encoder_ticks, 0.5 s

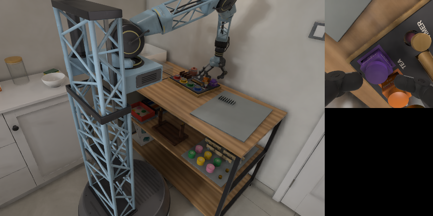R joints 19 67 33 79 -43 46 -106, 847 12 868, 1 1 -100, -69 72 0, 44, tips 0 -35 158, 30 117 163, 0 33 160, -30 119 161. Torso joints 635. Base. Camera -413 -721 1499, 59 59 -55, 73 -68 5
2264,2810,2422,2947,1557,2575,841,44,0,-35,158,30,117,163,0,33,160,-30,119,161,635,0,0,2048

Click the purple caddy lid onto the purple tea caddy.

2264,2810,2423,2947,1558,2575,841,36,0,-32,158,30,124,157,0,27,160,-30,124,157,635,0,0,2048
